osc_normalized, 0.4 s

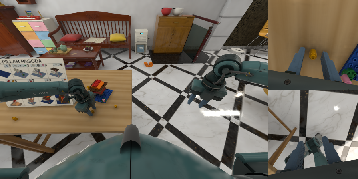R 358 -307 146, 0 0 -100, -45 -89 0, 39. L 404 249 19, 0 -1 -100, 98 -18 1, 36. Base. Head -1 46. Camera 110 -2 509, 69 -2 -72, -3 -100 0

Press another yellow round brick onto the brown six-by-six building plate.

[0.000, 0.000, 0.000, 0.000, 0.000, 0.000, 0.30, -0.001, -0.002, 0.000, 0.000, 0.000, 0.000, 1.00, 0.000, 0.000, 0.000, 0.000, 0.000]
